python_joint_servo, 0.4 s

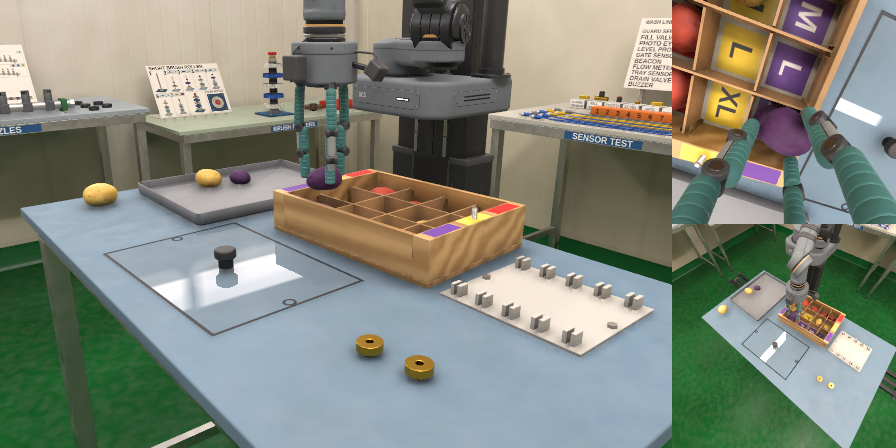R joints -75 57 43 82 -18 64 26, 512 286 118, 0 0 -100, 42 91 0, 51. Torso joints 796. Base. Camera 1081 1015 336, -60 -74 -32, -78 63 0
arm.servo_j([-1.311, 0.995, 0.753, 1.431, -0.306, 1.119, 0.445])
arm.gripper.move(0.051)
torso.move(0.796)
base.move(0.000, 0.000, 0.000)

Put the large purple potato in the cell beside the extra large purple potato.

arm.servo_j([-1.353, 0.929, 0.835, 1.381, -0.287, 1.076, 0.574])
arm.gripper.move(0.042)
